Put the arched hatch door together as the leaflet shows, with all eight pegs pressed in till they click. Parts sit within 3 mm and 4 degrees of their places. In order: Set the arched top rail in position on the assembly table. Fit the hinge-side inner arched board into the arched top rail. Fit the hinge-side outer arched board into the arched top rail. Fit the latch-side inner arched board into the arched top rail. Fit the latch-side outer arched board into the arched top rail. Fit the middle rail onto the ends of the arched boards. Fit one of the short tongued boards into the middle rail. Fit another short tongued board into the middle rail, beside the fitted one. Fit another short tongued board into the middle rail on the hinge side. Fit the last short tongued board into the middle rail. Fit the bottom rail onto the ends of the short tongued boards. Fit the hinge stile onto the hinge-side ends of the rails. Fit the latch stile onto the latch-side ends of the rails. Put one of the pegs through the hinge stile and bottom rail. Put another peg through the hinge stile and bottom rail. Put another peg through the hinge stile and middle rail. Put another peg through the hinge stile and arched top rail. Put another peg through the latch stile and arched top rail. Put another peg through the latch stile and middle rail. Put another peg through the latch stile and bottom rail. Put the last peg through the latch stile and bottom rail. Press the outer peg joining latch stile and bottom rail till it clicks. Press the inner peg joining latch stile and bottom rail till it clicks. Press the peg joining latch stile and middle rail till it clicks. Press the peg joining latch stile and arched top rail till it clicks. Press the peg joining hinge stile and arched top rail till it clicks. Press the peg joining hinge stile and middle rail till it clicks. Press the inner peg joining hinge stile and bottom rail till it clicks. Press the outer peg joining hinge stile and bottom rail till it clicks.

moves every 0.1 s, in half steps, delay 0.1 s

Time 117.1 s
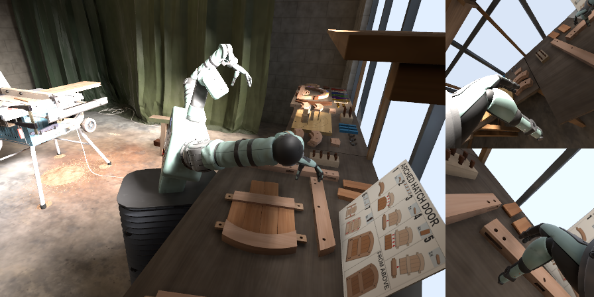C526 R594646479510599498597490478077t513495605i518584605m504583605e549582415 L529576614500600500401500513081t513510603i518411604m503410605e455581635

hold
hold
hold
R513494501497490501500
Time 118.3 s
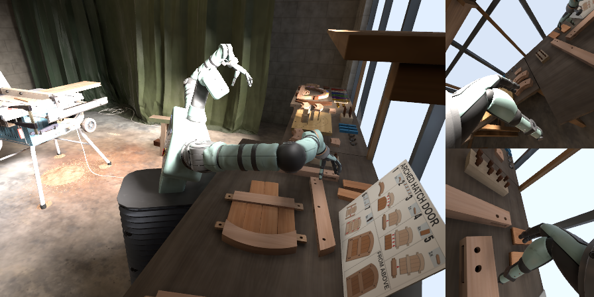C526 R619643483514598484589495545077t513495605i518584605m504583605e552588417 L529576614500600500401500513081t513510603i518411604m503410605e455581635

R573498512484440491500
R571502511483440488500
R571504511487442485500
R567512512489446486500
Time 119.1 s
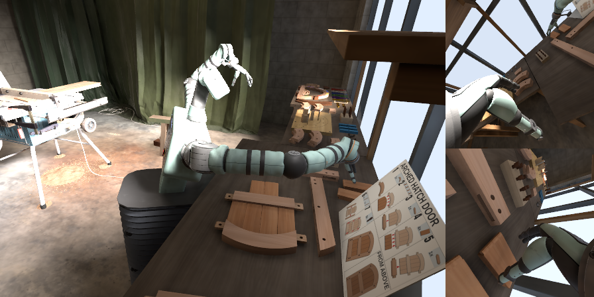C526 R647648488540590485535500594077t513495605i518584605m504583605e560605434 L529576614500600500401500513081t513510603i518411604m503410605e455581635

R496498498
hold
R498498499500500500500
hold
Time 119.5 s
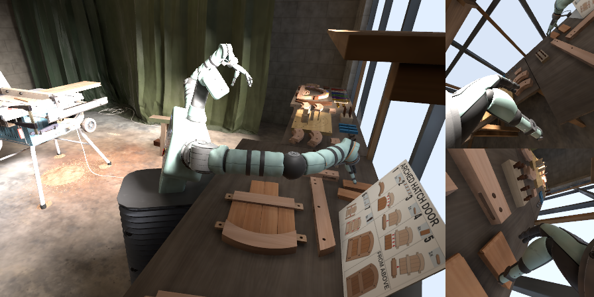C526 R648648488541590485535500594077t513495605i518584605m504583605e560606435 L529576614500600500401500513081t513510603i518411604m503410605e455581635

R496496498
hold
hold
R498510495
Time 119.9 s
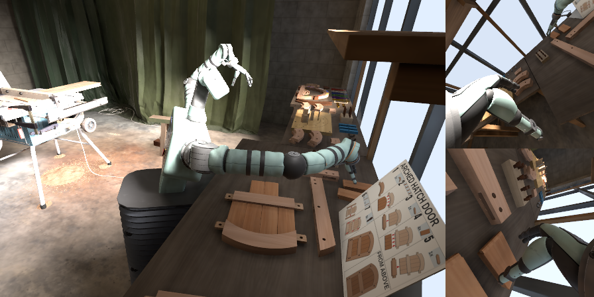C526 R648648488541590485534500594077t513495605i518584605m504583605e560606435 L529576614500600500401500513081t513510603i518411604m503410605e455581635

R499524493t500502500i500497500m500497500
R498538495t500504500i500495500m500495500
R497546497m500495500
R496532498t500503500i500496500m500495500
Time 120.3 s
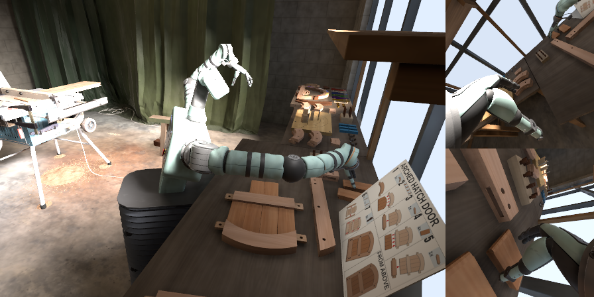C526 R648655487541590485534500594070t513498605i518580606m504580605e560609435 L529576614500600500401500513081t513510603i518411604m503410605e455581635

R496512498t500503500i500496500m500495500e500504509
R496500498t500503500i500496500m500495500
Rt500503500i500496500m500495500
Rt500503500i500496500m500495500
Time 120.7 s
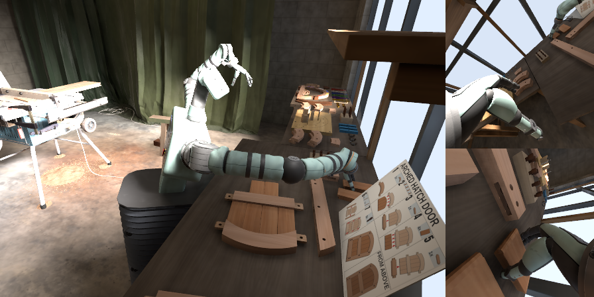C526 R648658487541590485534500594061t513501605i518575605m504574605e560610436 L529576614500600500401500513081t513510603i518411604m503410605e455581635

Rt500503500i500496500m500501500
Rt500498500i500496500
Rt500499500i500500499m500499500
Rt500511500i500493500m500494500
Rt501524499i500486499m500491499
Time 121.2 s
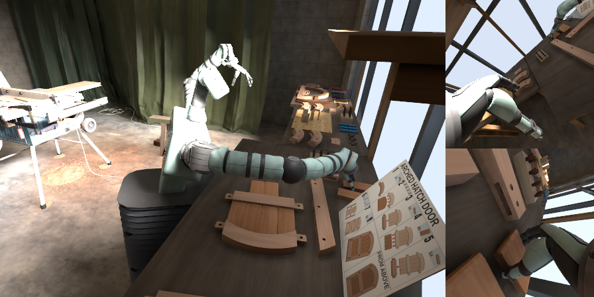C526 R648658487541590485534500594059t513501605i518572605m504574605e560610436 L529576614500600500401500513081t513510603i518411604m503410605e455581635

Rt502531496i499481498m500489498
Ri499481497
Rt502531495i499480497m500488498
hold
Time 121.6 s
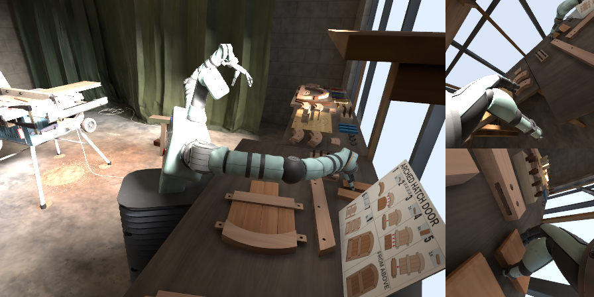C526 R648658487541590485534500594054t513504605i518570605m504571605e560610436 L529576614500600500401500513081t513510603i518411604m503410605e455581635

hold
R496482498
R496462498
R490442498500502500500
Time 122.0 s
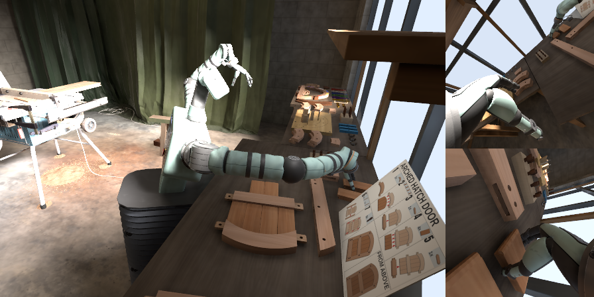C526 R648656487541590485534500594054t513504605i517570605m504571605e560610435 L529576614500600500401500513081t513510603i518411604m503410605e455581635

R478428499498504499500
R449426502498508499500
R418428503500514500500
R395428505502518501500e470426439
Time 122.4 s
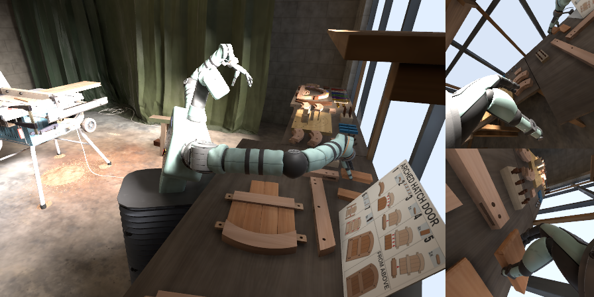C526 R640642488540590482539501592054t513504605i517570605m504571605e559601429 L529576614500600500401500513081t513510603i518411604m503410605e454581635

R385432504502522501500
R385452504499536502500t500530495
R393478506499548502500
R407504508499556502500
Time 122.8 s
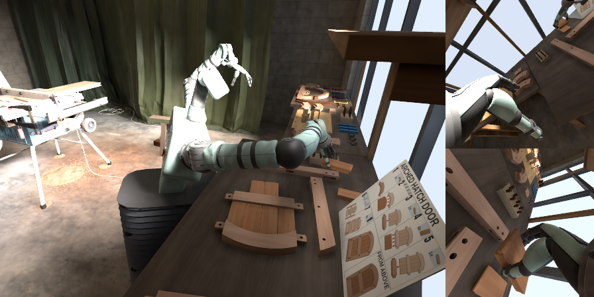C526 R616630489536590474559500581054t513504605i517570605m504571605e551585417 L529576614500600500401500513081t513510603i518411604m503410605e455581635

R421522507501562503500
R428530506502564501500
R429532504500564500500
R427532503497564501500e510464576
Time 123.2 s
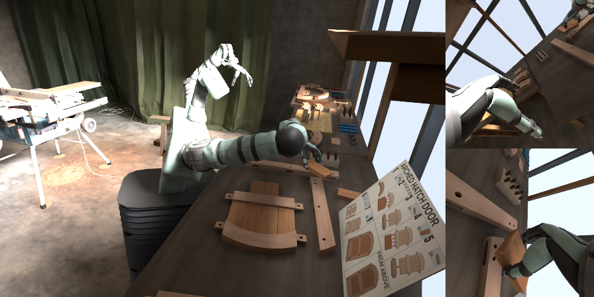C526 R599636490520590462589499546054t512504605i517570605m504571605e551579423 L529576614500600500401500513081t513510603i518411604m503410605e455581635

R427530503497562501500
R427530503499562502500
R431530503500562500500
R445522500498550499500
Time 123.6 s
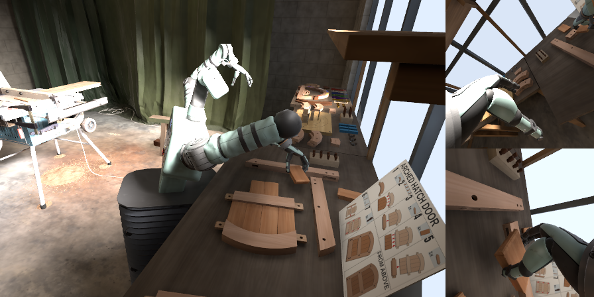C526 R582643490500590457600500501054t512504605i517570605m504571605e553571439 L529576614500600500401500513081t513510603i518411604m503410605e454580635

R461514498497534501500
R478506499499518502500
hold
hold
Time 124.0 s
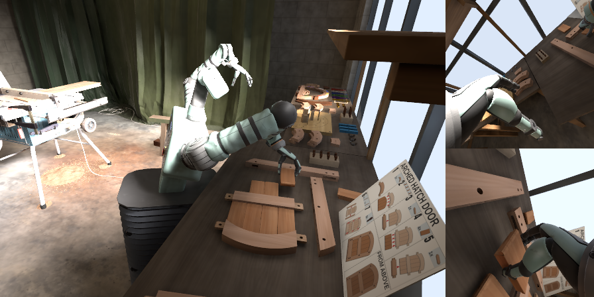C526 R575647491491590457598500479054t512504605i517570605m504571605e551567450 L529576614500600500401500513081t513510603i518411604m503410605e454580635

R499498497
hold
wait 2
R500510500
R500526500
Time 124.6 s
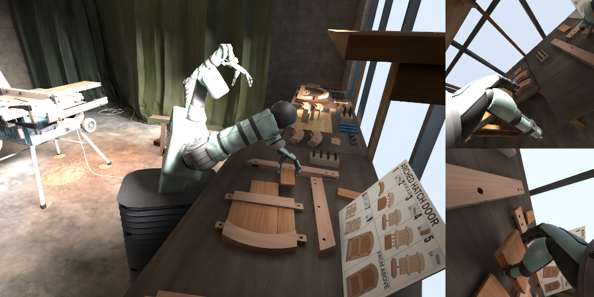C526 R575647491491590457598500479054t512504605i517570605m504571605e551567451 L529576614500600500401500513081t513510603i518411604m503410605e454580635

R498540499
R496546500
R494536499
R492518499
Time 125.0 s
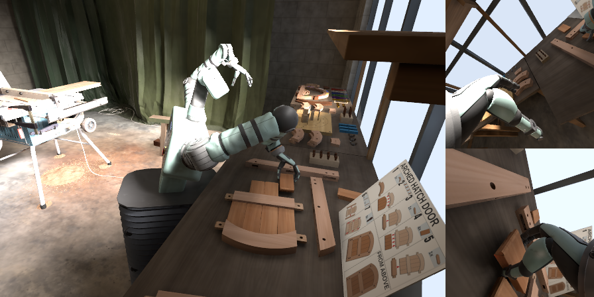C526 R575655491491590457598500479054t512504605i517570605m504571605e554572453 L529576614500600500401500513081t513510603i518411604m503410605e454580635

R494506498
R496502498t501523497i500485498m500491498
Rt500508500i500495500m500497500
Rt500499500i500501500m500501500
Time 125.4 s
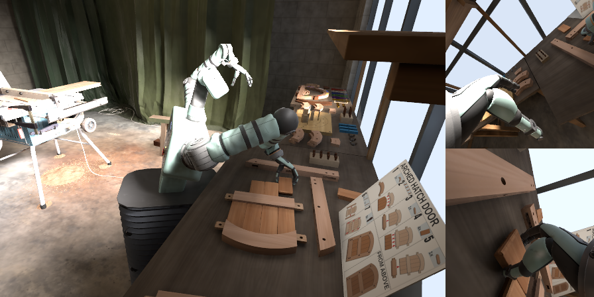C526 R575659491491590457598500479054t512504605i517570605m504571605e555574455 L529576614500600500401500513081t513510603i518411604m503410605e454580635

Rt500499500i500502500m500502500
Rt500499500i500502500m500502500
Rt500499500i500502500m500503500
Rt500495500i500507500m500507500
Rt500494500i500508500m500508500
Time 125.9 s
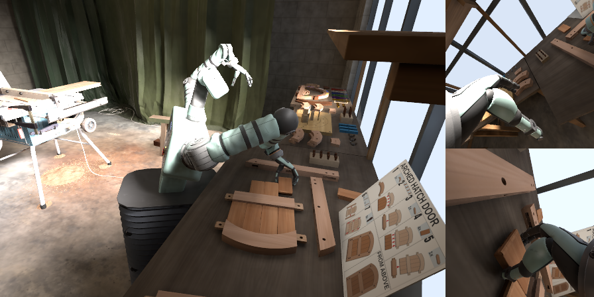C526 R575659491491590457598500479061t512501604i518573605m503574606e555574455 L529576614500600500401500513081t513510603i518411604m503410605e454580635

Rt500497500
Ri500503500
Rt501501500
hold
Rt500501500
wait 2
R501496518
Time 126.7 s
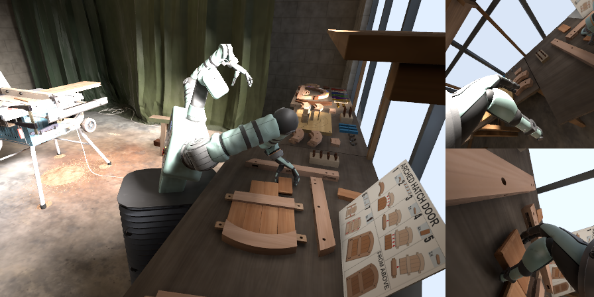C526 R575659491491590457598500479071t513497604i518581605m503581606e555574455 L529576614500600500401500513081t513510603i518411604m503410605e454580635

R507496540
R511496559
R511494566504500500500
R500492546514502502500
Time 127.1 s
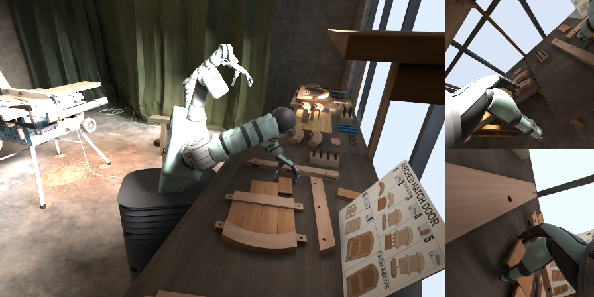C526 R576658499491590457598500479071t513498604i518581605m503581605e554575462 L529576614500600500401500513081t513510603i518411604m503410605e454580635

R488490519526504505500e508506471
R473488501542504508500e513506429
R464486497552504510500e512508407
R467486496551504509500
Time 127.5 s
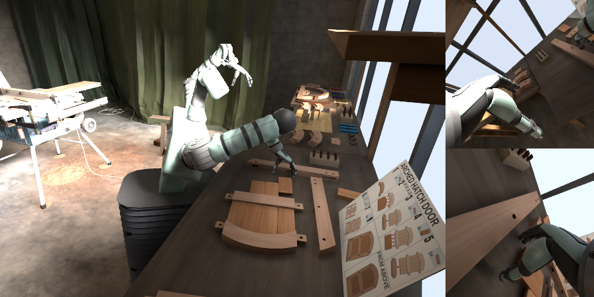C526 R574657507487596475597508477071t513498604i518581605m503581605e555576457 L529576614500600500401500513081t513510603i518411604m503410605e455581635

R473490497540502509500
R483494488522502505500
R489496476
R490498458502500501500
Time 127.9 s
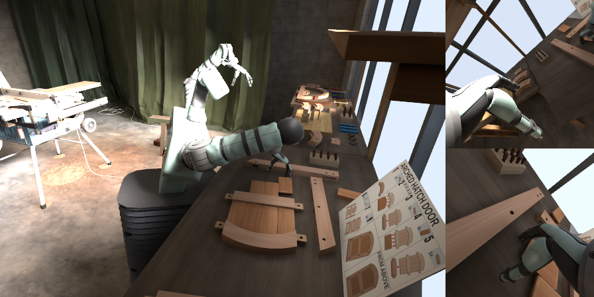C526 R568655507481598504596519479071t513498604i518581605m503581605e556578441 L529576614500600500401500513081t513510603i518411604m503410605e455581635

R489498445
R490498443
R490498452
R493498466
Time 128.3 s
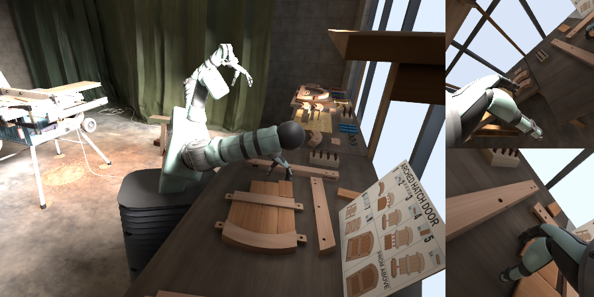C526 R566656497481598505596520480071t513498604i518581605m504581605e554577431 L529576614500600500401500513081t513510603i518411604m503410605e455581635

R494498478
R497498488
hold
hold
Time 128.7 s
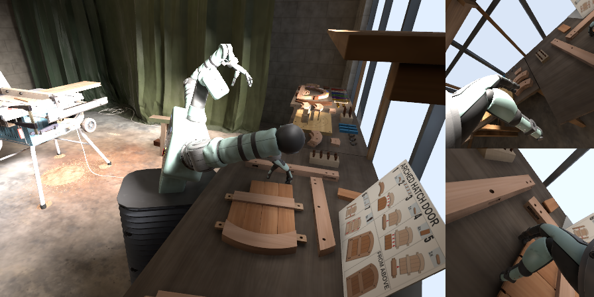C526 R565656492481598505596520480071t513498604i518581605m504581605e552577426 L529576614500600500401500513081t513510603i518411604m503410605e455581635

hold
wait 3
R499490502501500498500
R500480504500500496500t500497500i500502500m500502500
R506458502496496489500
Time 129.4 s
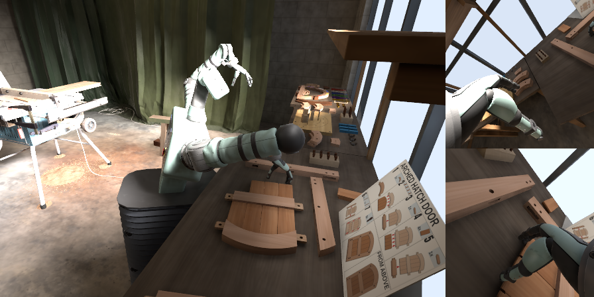C526 R566655492481598505596519479071t513498604i518581605m503581605e552577426 L529576614500600500401500513081t513510603i518411604m503410605e455581635

R517438496494488484500m500502500
R546446485489472486500
R577466474484456491500
R598482466483448495500
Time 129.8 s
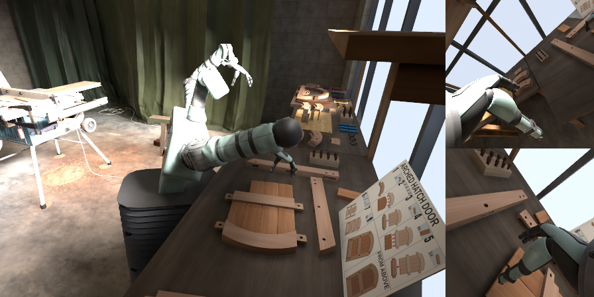C526 R571645491490599498599510490076t512495604i518583605m503583606e549573424 L529576615500600500401500513081t513510603i518411604m503410605e455581635

R603492464482442492500
R605496465481440489500
R603498464481440488500
R603498464485440485500
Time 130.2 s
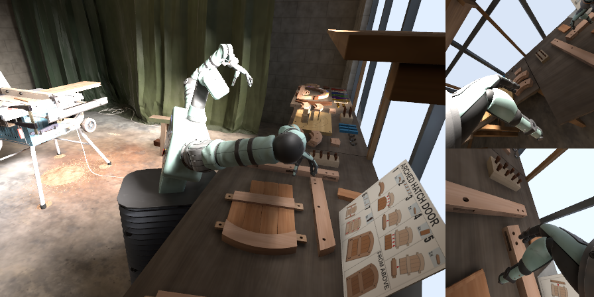C526 R594643483499598481595507530076t512495604i518583605m503583606e549581415 L529576614500600500401500513081t513510603i518411604m503410605e455581635

R604500462487440484500
R605504460488438482500
R602508461489440480500
R591518466493446482500
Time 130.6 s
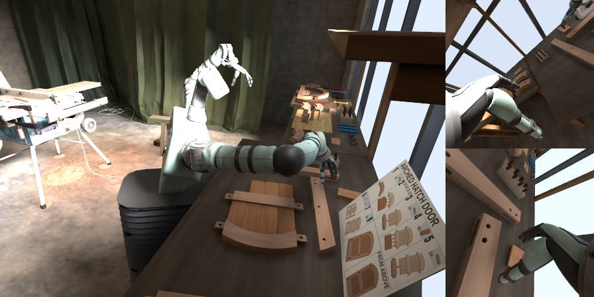C526 R617643475520595475572503569076t512495604i518583605m503583606e549589411 L529576614500600500401500513081t513510603i518411604m503410605e455581635

R574524471496456483500
R545518482498472488500e510528511
R518508493499488493500
hold
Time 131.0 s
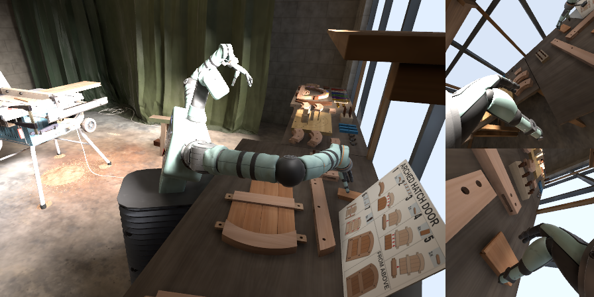C526 R634648470537591480546500589076t512495604i518583605m503583606e551597412 L529576614500600500401500513081t513510603i518411604m503410605e455581635

hold
hold
hold
hold
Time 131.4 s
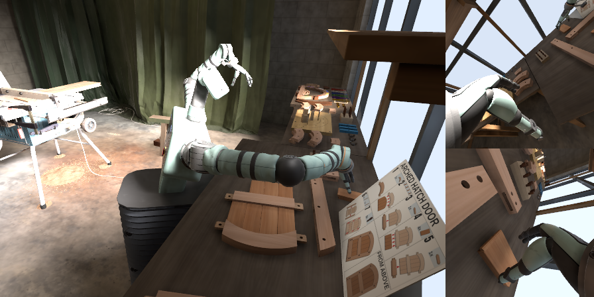C526 R635648469539590480545500589076t512495604i518583605m503583606e551597412 L529576614500600500401500513081t513510603i518411604m503410605e455581635

hold
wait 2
R496512498
R496526498t500503500i500498500m500498500
R498540499499500502500t500505500i500495500m500496500
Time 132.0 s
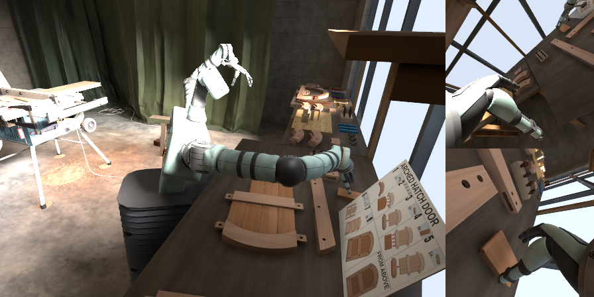C526 R635649469539590480545500589076t512495604i518583605m503583606e551598412 L529576614500600500401500513081t513510603i518411604m503410605e455581635

R497546501m500496500
R498532499t500504500i500496500m500496500
R498512499t500504500i500496500m500495500
R496502498t500505500i500496500m500495500
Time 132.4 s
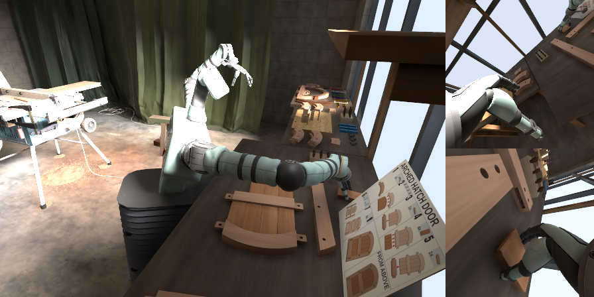C526 R635658470538590480545501589066t513500605i518578605m504579605e552602413 L529576614500600500401500513081t513510603i518411604m503410605e455581635

Ri500496500m500495500
Rt500504500i500496500m500495500
Rt500501500i500495500m500495500
Rt500506500i500497500m500499499
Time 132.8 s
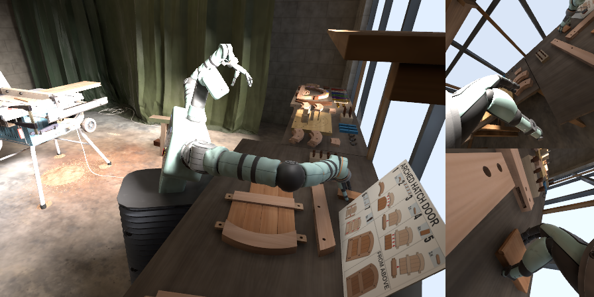C526 R634659469538590480545501589058t513504605i518574605m504574606e552602413 L529576614500600500401500513081t513510603i518411604m503410605e455581635

Rt501518499i500491500m500496499
Rt502530496i500484499m500492499
Rt502531495i500481498m500490499
Rt502531494i499479497m500488498
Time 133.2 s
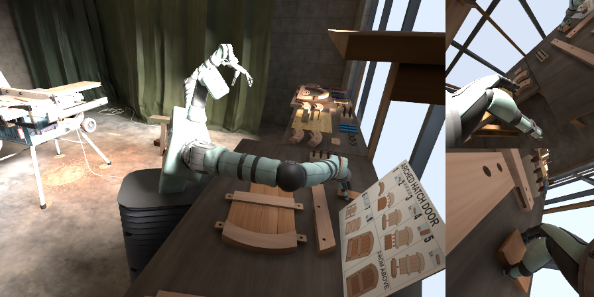C526 R635659469538590480545501589054t513506605i518573605m504573605e552602413 L529576614500600500401500513081t513510603i518411604m503410605e455581635

hold
hold
Rm500488498
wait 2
R498482499
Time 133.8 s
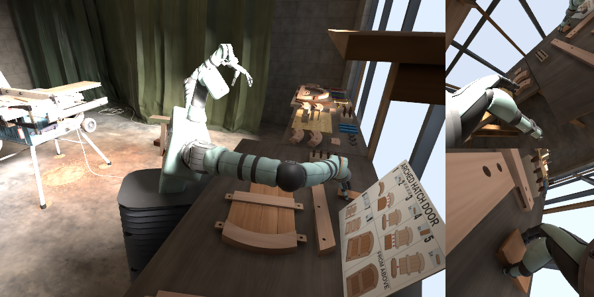C526 R635659469538590480545501589054t513507605i517572605m503573605e552602413 L529576614500600500401500513081t513510603i518411604m503410605e455581635

R496464500
R490444502501502498500
R481432509503504499500
R453440528502510501500
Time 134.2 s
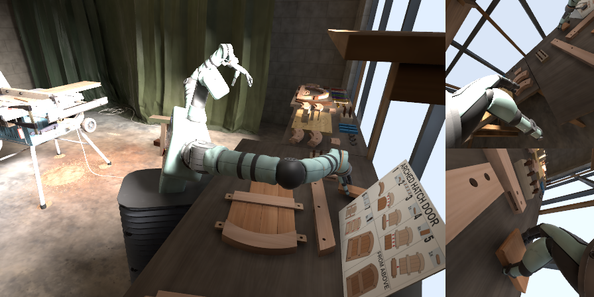C526 R633650470539590480546500589054t513507605i517572605m503573605e551599412 L529576614500600500401500513081t513510603i518411604m503410605e455581635

R424452545500518500500
R405456559500526500500t500531494i500479497
R397460562499534502500e500452520
R407470553499546502500e510458537
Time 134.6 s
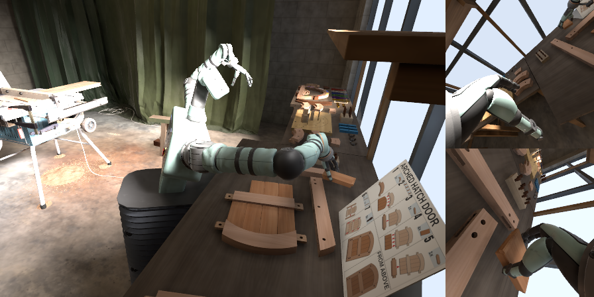C526 R617640480535590475560500580054t513506605i517572605m503573605e549590410 L529576614500600500401500513081t513510603i518411604m503410605e455581635

R425482537500552500500e516466548
R452490520500542500500e512470542
R474494509500526500500e509484530
R488496502500514500500
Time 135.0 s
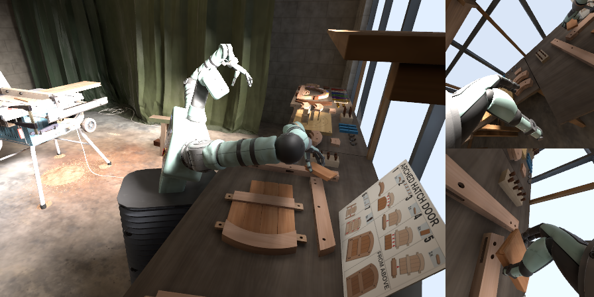C526 R603637487525590465582499557054t512506605i518572605m503573605e551582418 L529576615500600500401500513081t513510603i518411604m503410605e455581635

hold
hold
hold
R496496498 B499501499
B494505494
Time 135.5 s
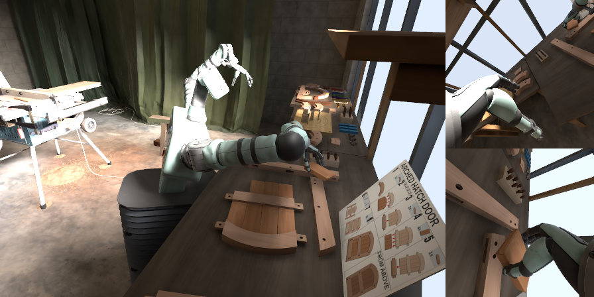C526 R602637487523590464584500554054t512507605i518572605m503573605e551581420 L529576614500600500401500513081t513510603i518411604m503410605e455581635

B484513483
B472522471
B463529462
B458534457
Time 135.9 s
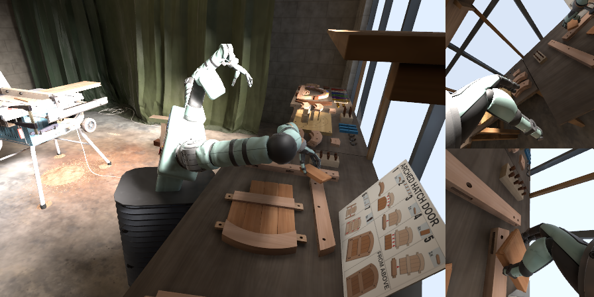C526 R595638483521590463587500549054t512507605i518572605m503573605e539581419 L529576613499600500402499518081t513510603i518411604m503410605e453581638

B456536455
B457535456
B462532460
Rt503531494 B470525468
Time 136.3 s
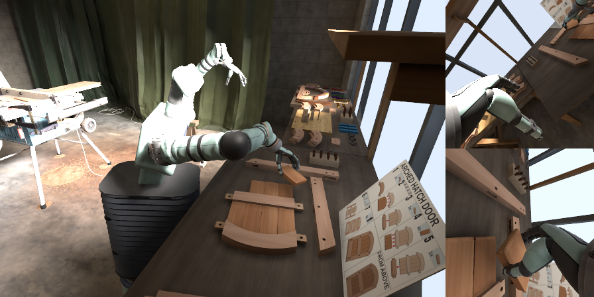C526 R568637477517590460593499538054t512507605i518572605m503573605e507581420 L520575615500600500405500531081t513510603i518411604m503410605e451581649

B480516479
B491507490
hold
hold
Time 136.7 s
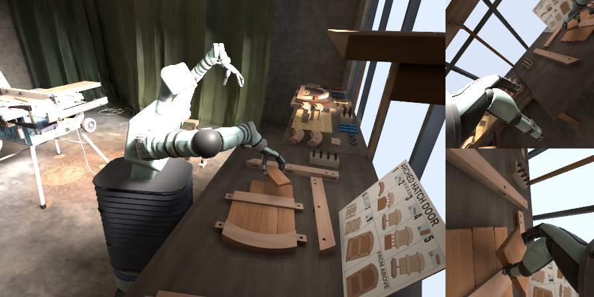C526 R556637475514590459595500531054t513506605i518572605m503573605e490581422 L518576616500600500407500538081t513510603i518411604m503410605e452580654

hold
hold
hold
hold
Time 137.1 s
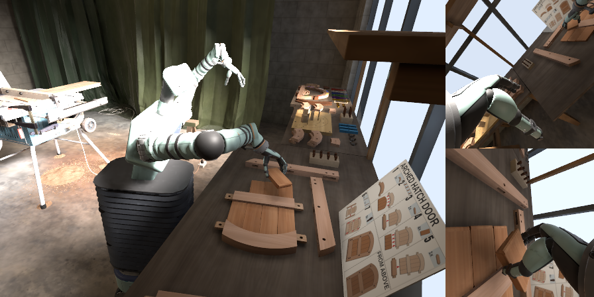C526 R557637475513590459595500531054t513506605i518572605m503573605e491581422 L518576616500600500407500538081t513510603i518411604m503410605e451581654

hold
hold
hold
R480498515500510500500
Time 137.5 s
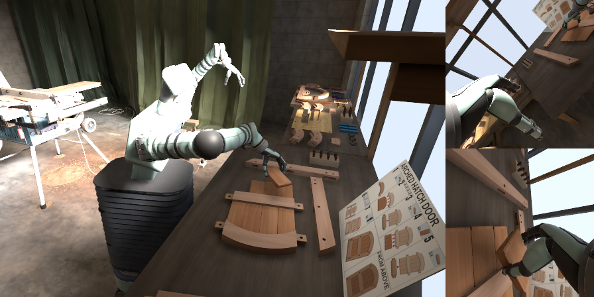C526 R557637475514590459595500531054t513506605i518572605m503573605e491581422 L518576616500600500407500538081t513510603i518411604m503410605e451581654

R461502535500520500500
R437508560500534500500
R417514580500546500500
R410520587497550501500
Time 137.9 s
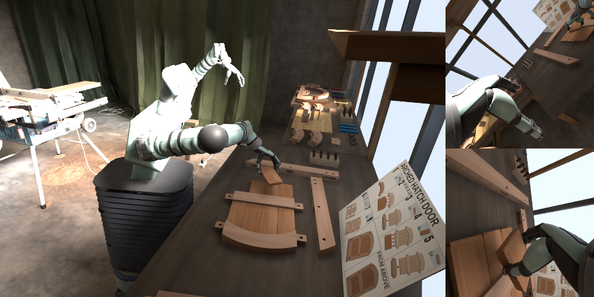C526 R546639484505590458599500512054t513506605i518572605m503573605e497575436 L518576616500600500407500538081t513510603i518411604m503410605e451581654

R415526581497548501500
R436526557500536500500
R462524532500522500500t501531493
R482514512
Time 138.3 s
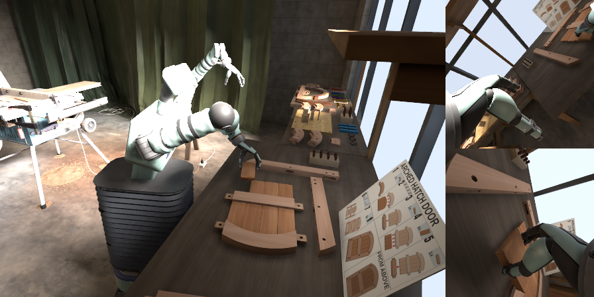C526 R532644499493590457599499483054t513506605i518572605m503573605e500569456 L518576616500600500407500538081t513510603i518411604m503410605e451581654

hold
R498498499
hold
hold
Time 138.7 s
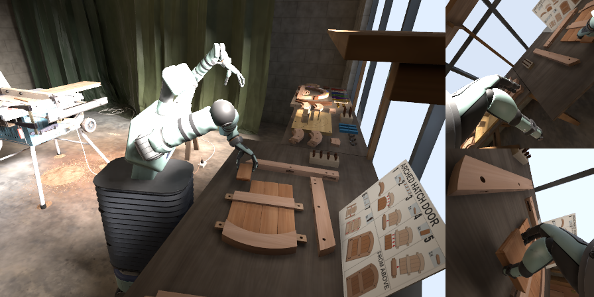C526 R530647500491590457598500479054t513506604i518572605m503573605e501569460 L518576616500600500407500538081t513510603i518411604m503410605e451581654

hold
hold
R496510498
R494526499502500501500
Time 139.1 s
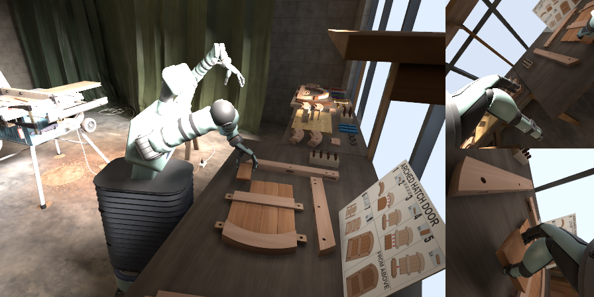C526 R530647501491590457598500479054t513506604i518572605m503573605e501569460 L518576616500600500407500538081t513510603i518411604m503410605e451581654

R496540500
R501548498
R503538497
R503518497
